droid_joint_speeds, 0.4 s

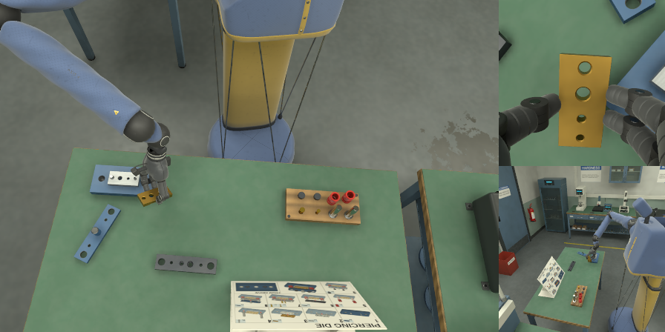R joints 79 75 -118 125 -48 -46 -76, 552 -496 87, 36 -19 -91, -87 -43 -25, 46, tips 0 -34 176, 15 34 177, -15 34 178. Torso joints 934. Base. Camera 1014 -320 1323, -39 13 -91, 15 99 7

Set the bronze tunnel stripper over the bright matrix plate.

[0.09, 0.36, 0.19, -0.26, -0.47, 1.03, 0.70, 0.80, 0.000, 0.000, 0.000, 0.000, 0.000, 0.000, 0.000, 0.000, 0.000, -0.001, 0.000, 0.000, 0.000]
